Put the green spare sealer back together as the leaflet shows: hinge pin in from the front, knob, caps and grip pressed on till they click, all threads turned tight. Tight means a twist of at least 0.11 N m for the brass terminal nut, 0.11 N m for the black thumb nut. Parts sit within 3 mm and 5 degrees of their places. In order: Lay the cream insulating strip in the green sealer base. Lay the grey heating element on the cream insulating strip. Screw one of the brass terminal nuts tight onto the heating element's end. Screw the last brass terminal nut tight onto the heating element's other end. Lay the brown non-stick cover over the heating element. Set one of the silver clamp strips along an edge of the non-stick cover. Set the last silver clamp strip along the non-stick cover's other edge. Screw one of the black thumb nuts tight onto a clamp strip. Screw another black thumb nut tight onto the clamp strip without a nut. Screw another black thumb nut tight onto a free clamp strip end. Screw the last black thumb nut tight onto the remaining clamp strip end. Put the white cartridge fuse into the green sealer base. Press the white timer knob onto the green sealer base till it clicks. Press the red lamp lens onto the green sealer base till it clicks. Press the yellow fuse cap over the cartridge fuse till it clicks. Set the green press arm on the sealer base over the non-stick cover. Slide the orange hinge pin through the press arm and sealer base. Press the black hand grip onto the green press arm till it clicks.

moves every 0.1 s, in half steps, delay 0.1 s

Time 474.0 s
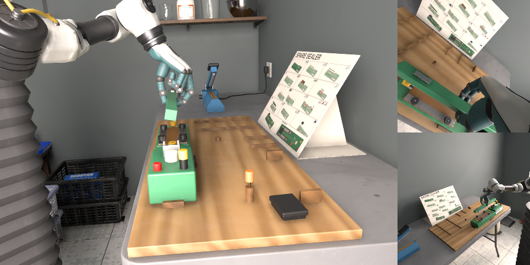C515 R482532454480598499598520505018t515531624i524564625m507564625r489543556l478542551e425494385

hold
hold
hold
hold
R497498502
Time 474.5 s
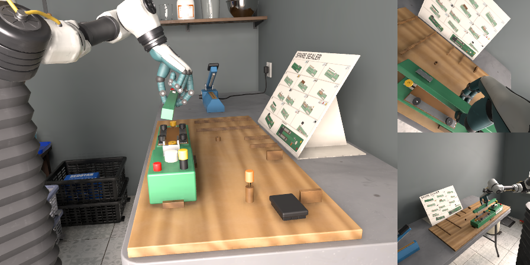C515 R482532454480598499598520505018t516531624i523564625m506564625r489543556l478542551e425494385

R499504503
R499508503
R498508504
R496508505502498499500
R496508505
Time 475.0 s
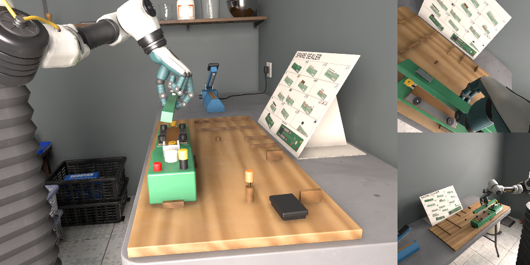C515 R482534454480598499598520505018t516531624i523564625m506564625r489543556l478542551e423496386

R498508504
R498508504
R498508504500498500500
R498508504t502526490m499488495
R498508504
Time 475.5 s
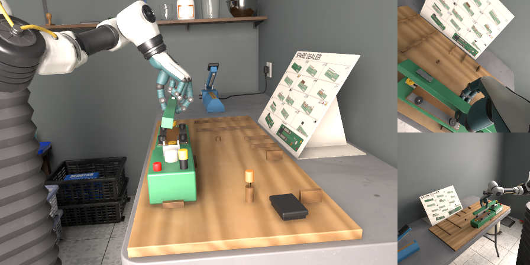C515 R481537455480598500598520507018t516531624i523564625m506564625r489543556l478542551e421498387

R498508504502500499500
R496508505
R497508502
R497508502500498500500
R497508502
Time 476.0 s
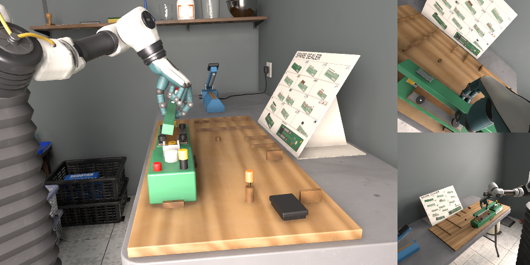C515 R481540456480598500598520507018t516531624i523564625m506564625r489543556l478542551e419501389

R498508504
R499508503t501526490i499486495
R502504503
R507502503
R507500503502500496500
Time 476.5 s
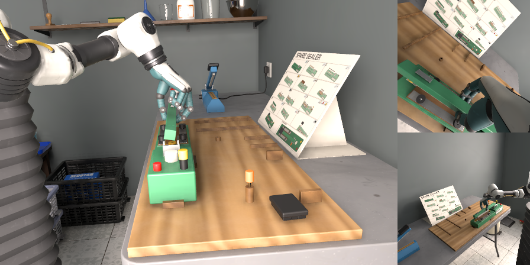C515 R481543456480598500598520508018t516531624i523564625m506564625r489543556l478542551e417503390

R501502502500500490500
R496506501500500486500
R491508501501500484500
R490508500501500484500
R493506500500500483500
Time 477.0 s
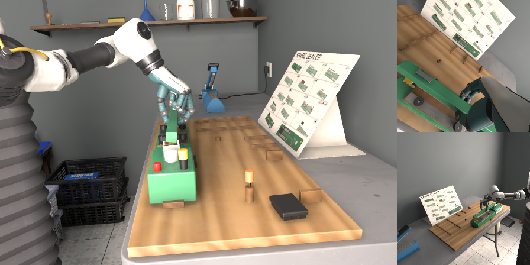C515 R482545456487599501599513508018t516531624i523564625m506564625r489543556l478542551e412505390

R493508500501500484500
R493508500501500487500
R494508499500500493500
R498508501
R499506503
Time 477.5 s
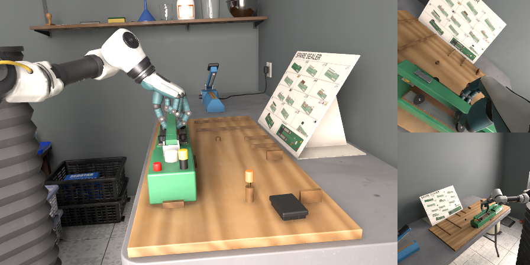C515 R481548455499600502600500508018t515531624i523564625m506564625r489543556l478542551e405509391

R499500503
hold
R498496501
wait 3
R499498503
R501498504
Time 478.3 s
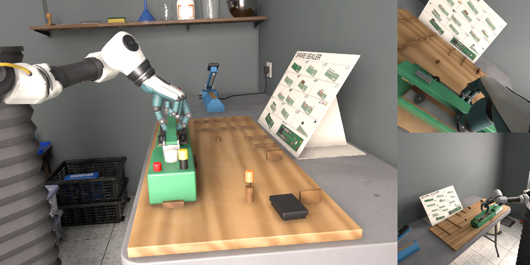C515 R481550455500600502600500508018t515531624i523564625m506564625r489543556l478542551e404509391

hold
R499498503
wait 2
Rt500519494i499490497m500492497
Rt500506498i500497499m500497499
Rt500499500i500501500m500501500
Rt500497500i500504500m500503500
Rt500494500i500505500m500505500
Rt500493500i500508500m500508500r500499502l500499501
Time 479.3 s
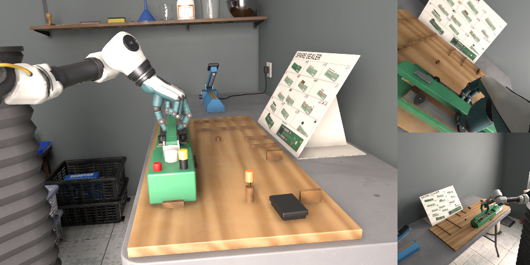C515 R481550456500600502600500508022t515528624i524566625m506565625r489543556l478542551e404509391

Ri500504500m500505500r500498506l501498505
Rt500497500r500498504l500498504
Rr500498507l501498506
hold
Rr500499505l501500504
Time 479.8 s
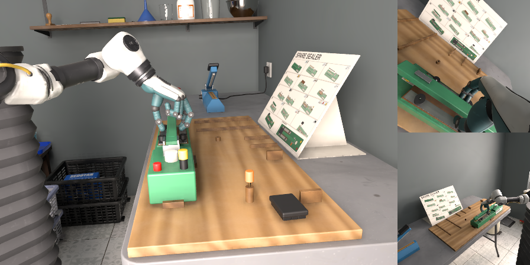C515 R481550456500600502600500508035t515522624i524572625m506572625r490541560l478540555e404509391

Rt500501500l501500502
hold
hold
R498484501
R499468503
R499460503
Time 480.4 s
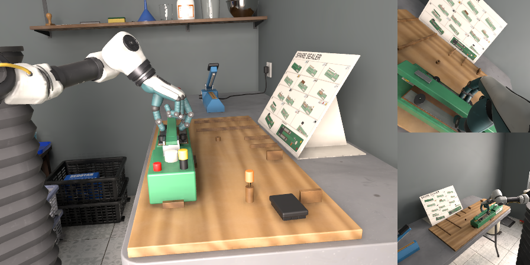C515 R481550456500600502600500508034t515522624i524572625m506572625r490540566l479539559e404509391

R499464503
R498478501
R498490501
hold
hold
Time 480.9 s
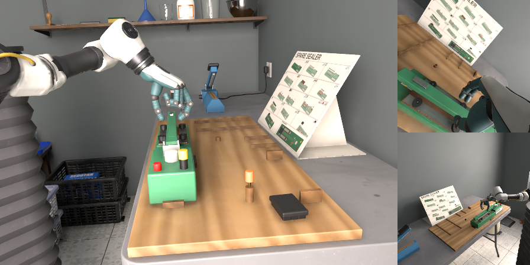C515 R481542455500600502600500508034t515522624i524572625m506572625r490540566l479539559e408506389

Rt500499501i500502501m500499500
Rt500492502i499510502m499491496
Rt500480502i496522502m499479480
Rt500471499i494527499m500473460
Rt500473497i493524496m501481460
Rm501493474
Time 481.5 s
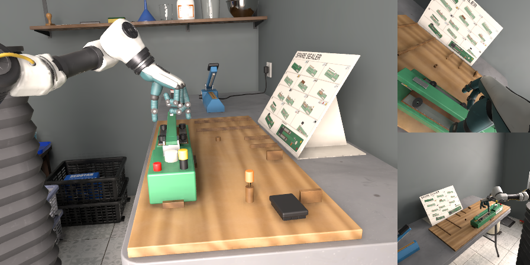C515 R481542455500600502600500508056t515500626i519596627m505546596r490540566l479539559e408506389

Ri497506498m501500487
Rm500500493
hold
R504488495496502498500t500511502i500489502
R512470482490504500500t500516502i500489502
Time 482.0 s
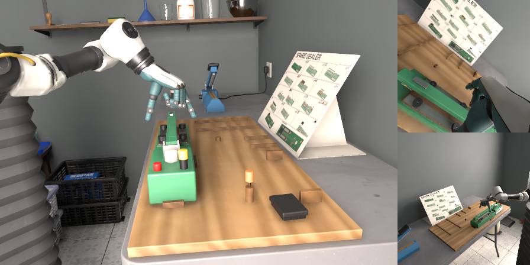C515 R481542455500600502600500508071t515488623i515605624m506543575r490540566l479539559e408506389

R528466456483506500500t500515501i500488501
R550476424474510498500t500510500i500495499
R563492398468512500500t500508499
R569500389467514501500t500512500i500494499
R572504387467514501500t500511500i500491500
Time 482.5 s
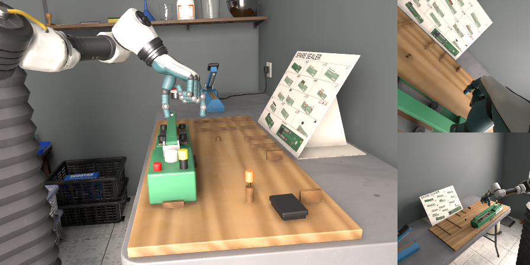C515 R492538437500598482600500500044t515508625i515590626m506543574r490540566l479539559e420493379

R572504387467512501500t500511500i500490500
R572506387465512502500t500509500i500490500
R571508388465512502500t500507500i500489500
R570518391465514502500t500501499i500496499
R568532394468514503500t501511497i501487497m500500498r500501498l500500498
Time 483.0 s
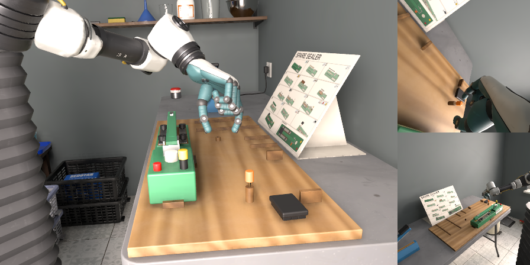C515 R511540407494589455599500489021t515522625i515574626m506543574r490540566l479539559e429482377

R553548415471512503500t500502499i500495499m500501500r501500500l500501500
R531554450477506502500t501512498i501486498m500500498r500500498l500500499
R512544482484502501500t499496501i499502501m500500501r500500501l500500501
R501522497t500505499i500495499m500500499r499500500l501500500
Rt499493502i499507502m500500502r500500502l500500501
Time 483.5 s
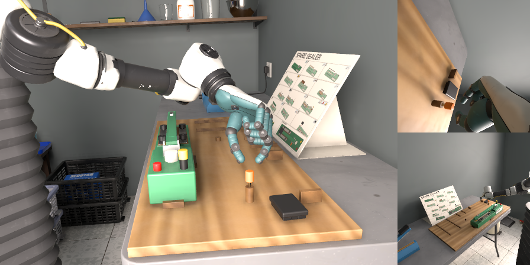C515 R522550391488578439598500481010t515529623i516565624m506543573r490540565l479539559e429496393

Ri499504501m500500501r500500501
hold
R499500503t500498500
R498510501i500501500
R497520499500502500500
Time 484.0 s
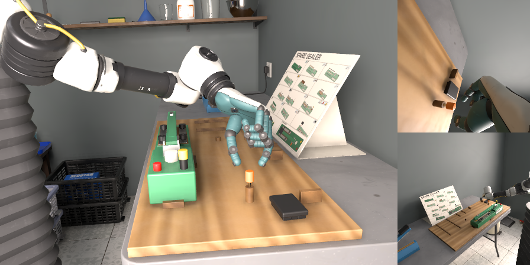C515 R521551391489578439598500481017t515524624i515569625m506543574r490540566l478539560e429497395

R497522499
R498518501
R498514501
R497512499
R498506501
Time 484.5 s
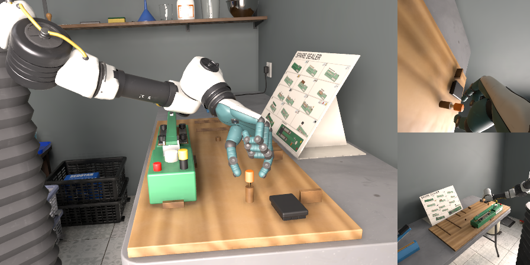C515 R521557391488578439598500480018t515524624i515570625m506543574r490540566l478539560e429499398

R498500501
hold
Rt500505500i500495500
hold
Ri500495500
Rt500504500i500494500
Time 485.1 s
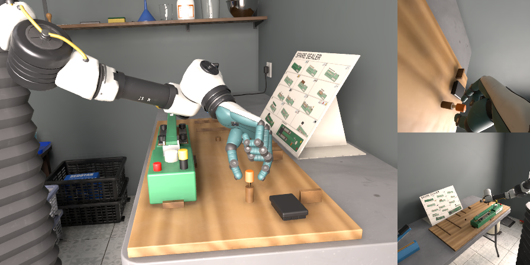C515 R521558391488578439598500480013t515527624i515567626m506543574r490540566l478539560e429500399

R498496501t500504500i500495500
Ri500494500
Rt500504500i501494500
Rt500504500i501494500
Rt501505499i501494498m500500499r500500499
